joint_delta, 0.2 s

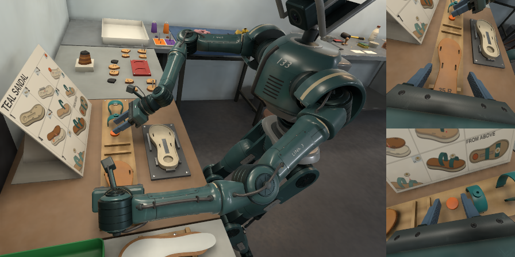R joints 85 19 -111 86 -150 60 95, 628 -58 871, 78 1 -63, 1 -100 0, 49. L joints 62 30 -37 38 95 -94 89, 600 257 893, 2 -76 -65, -100 -2 0, 86. Torso joints 376. Base. Camera 559 692 1443, -23 -77 -60, -97 18 14

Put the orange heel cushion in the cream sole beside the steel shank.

R482491498471487483501495 B500500500
